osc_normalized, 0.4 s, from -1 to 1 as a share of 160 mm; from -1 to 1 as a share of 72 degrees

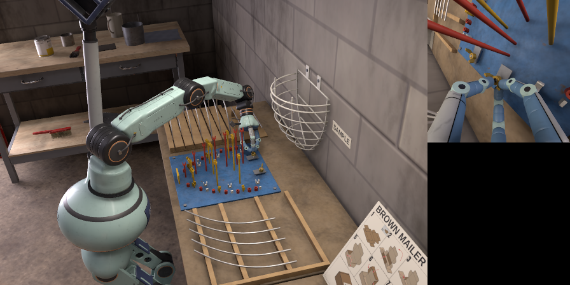R 542 213 848, -4 -67 -74, 6 74 -67, 7, tips 0 -18 146, 7 4 146, -8 4 146. Base. Camera 125 -1310 1871, 14 84 -53, 98 -20 -7

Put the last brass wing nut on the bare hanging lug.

[0.000, 0.000, 0.000, 0.000, 0.000, 0.000, 0.71, 0.000, -0.055, 0.000, 0.119, 0.038, 0.033, -0.121, 0.036, 0.029, 0.000, 0.000, 0.000]
